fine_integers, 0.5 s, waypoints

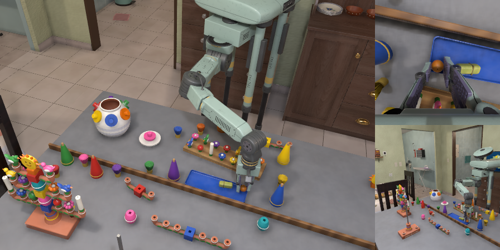R 659 449 32, 0 0 -100, 50 -87 0, 27. Base. Camera 1468 773 1085, -60 -45 -66, -63 78 3
65923,44911,3227,30350,8099,-6,2698,0,0,0

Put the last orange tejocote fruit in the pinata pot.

66194,41505,9470,30359,8143,-62,2494,-4,2,0
